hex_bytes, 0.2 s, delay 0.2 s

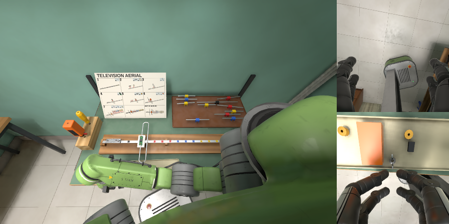R -245 711 81, 0 100 -5, 100 0 10, 12, tips 18 -14 147, 18 14 146, -18 14 146, -18 -14 147. L -484 630 -310, 0 100 0, -15 0 99, 126, tips 18 74 147, 18 -74 147, -18 -74 147, -18 74 147. Base. Head -25 55. Camera 764, 0 82 57, 100 0 0

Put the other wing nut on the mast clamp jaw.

80F8018A17F77FE7FEE67800800800800800800800800800800800800800800800800800800000800800800800800800800800800800800800800800800800800
